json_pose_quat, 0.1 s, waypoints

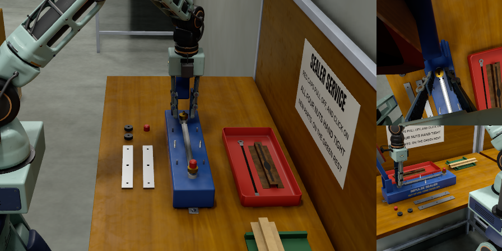R 462 345 101, 1 6 -100, 100 1 1, 34. Base. Camera 324 -1057 806, 9 88 -47, 100 -9 4
{"arm": {"position": [0.462, 0.345, 0.101], "rotation": [0.020, -0.703, -0.710, -0.024], "gripper": 0.034}, "base": [0.000, 0.000, 0.000]}

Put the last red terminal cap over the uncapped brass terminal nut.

{"arm": {"position": [0.432, 0.327, 0.140], "rotation": [0.019, -0.702, -0.711, -0.025]}}
